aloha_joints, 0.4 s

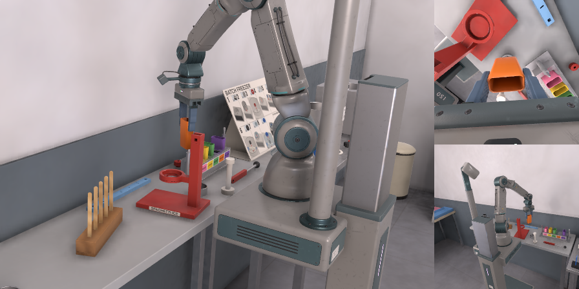R joints -27 15 -44 122 14 48 -84, 443 -83 235, 0 0 -100, 85 -53 0, 51. Torso joints 553. Base. Camera -437 1356 701, 45 -84 -30, -87 -49 7
[-0.465, 0.257, -0.767, 2.126, 0.240, 0.843, -1.458, 0.47, 0.553, 0.000, 0.000, 0.000]

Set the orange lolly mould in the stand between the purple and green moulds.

[-0.162, 0.391, -0.744, 1.907, 0.315, 0.961, -1.963, 0.44, 0.553, 0.000, 0.000, 0.000]
